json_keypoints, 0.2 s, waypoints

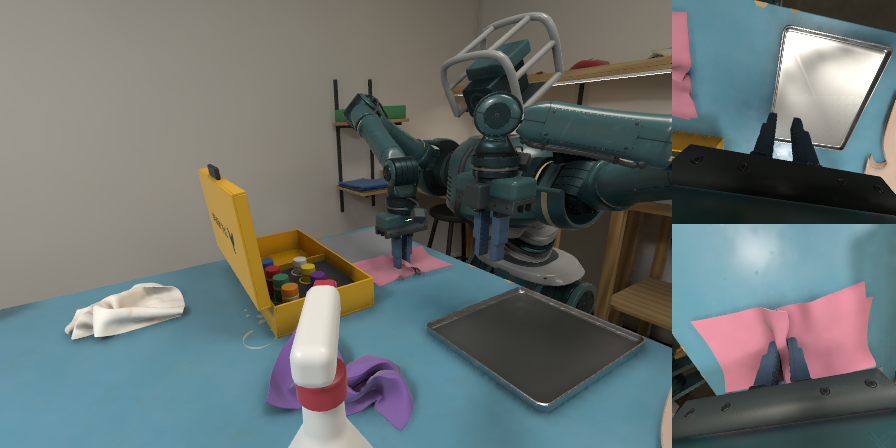R 361 43 14, 0 0 -100, 100 3 0, 13. L 361 287 122, 0 0 -100, -1 100 0, 20. Base. Camera 792 669 338, -38 -88 -29, -91 41 -6
{"right": {"points": [360.9, 43.2, 134.3, 343.9, 42.6, 14.4, 377.2, 43.6, 14.3]}, "left": {"points": [361.2, 286.7, 242.4, 361.2, 306.9, 122.4, 361.5, 266.8, 122.3]}, "base": [0.0, 0.0, 0.000]}

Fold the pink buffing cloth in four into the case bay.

{"right": {"points": [360.9, 43.0, 134.3, 348.8, 42.5, 14.3, 372.8, 43.4, 14.2]}, "left": {"points": [361.8, 287.2, 242.1, 361.8, 307.4, 122.2, 362.0, 267.2, 122.1]}, "base": [-0.7, 0.0, 0.000]}
